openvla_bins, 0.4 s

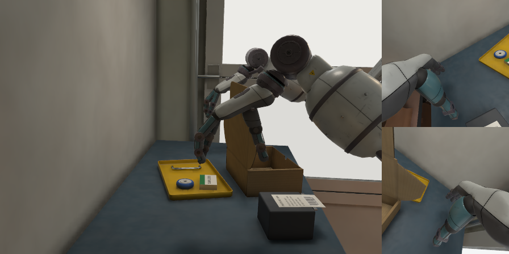R 141 -54 1513, -1 98 22, -100 -1 0, 119, tips 21 -14 152, 30 130 154, 6 130 155. L 97 63 868, -1 98 22, 100 1 0, 119, tips 21 13 152, 30 -130 154, 6 -130 154. Base. Camera 455, 2 -98 -22

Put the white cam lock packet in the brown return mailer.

128 128 128 128 128 128 255 128 128 128 128 128 128 128 128 128 128 128 128 128 128 128 255 128 128 128 128 128 128 128 128 128 129 129 128
